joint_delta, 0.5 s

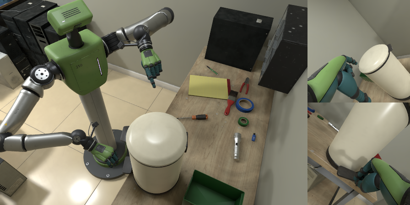R joints 55 63 -72 121 -154 41 -126, 546 -185 973, 34 15 -93, 85 38 37, 0, tips 13 42 123, 22 49 125, 4 50 125, -12 51 122, -28 53 110. L joints 127 49 -93 116 -105 57 -132, 530 90 1328, 42 -13 -90, -77 47 -43, 72, tips 15 13 123, 15 -105 124, 6 -44 74, -10 -40 66, -22 -39 59. Camera 1016 -365 1966, -47 45 -76, 70 72 -1

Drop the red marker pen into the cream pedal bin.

R501523503519508497500554t500462503i502542503m499539503r499536504l496535500 L499499500500499500501499t500500500i500500500m500500500r500500500l501500500
